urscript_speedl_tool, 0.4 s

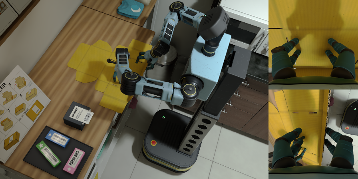R 173 1444 1075, -39 91 15, 84 42 -34, 58, tips 19 -37 131, 19 37 131, -19 38 131, -19 -38 131. L 34 1503 1012, 0 100 0, 37 0 93, 74, tips 19 45 131, 19 -45 131, -19 -45 131, -19 44 131. Base. Camera 1520, 7 85 52, 100 -8 0

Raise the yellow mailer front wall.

speedl(in_tool([0.001, -0.085, 0.061, 0.00, 0.00, 0.00]), a=5) # right
rq_move(160) # right
set_thumb([0.000, 0.000, 0.000]) # right
set_index([0.000, 0.000, 0.000]) # right
set_middle([0.000, -0.003, 0.001]) # right
set_ring([0.000, 0.000, 0.000]) # right
speedl(in_tool([0.000, -0.001, 0.000, 0.00, 0.00, 0.00]), a=5) # left
rq_move(130) # left
set_thumb([0.000, -0.009, -0.002]) # left
set_index([0.000, 0.006, 0.000]) # left
set_middle([0.000, 0.007, 0.000]) # left
set_ring([0.000, -0.007, 0.000]) # left
set_base([0.000, 0.000, 0.000])
